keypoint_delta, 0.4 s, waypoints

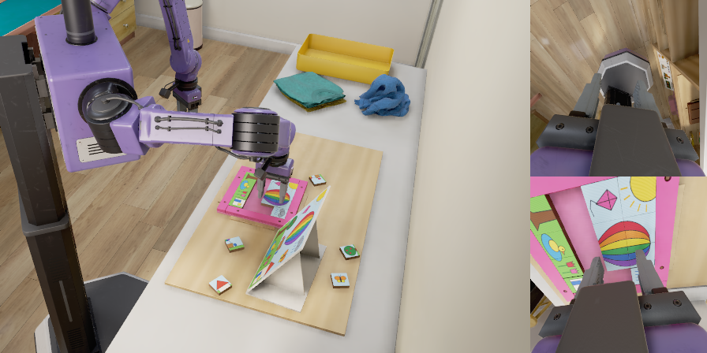R 84 937 1109, 0 100 0, 96 0 -29, 51. L -188 914 1433, 0 100 0, 62 0 -78, 51. Base. Camera 1781, 4 62 78, 100 -7 0

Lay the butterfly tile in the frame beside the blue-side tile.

R627490497497499491502499510 L500500500 B500500500
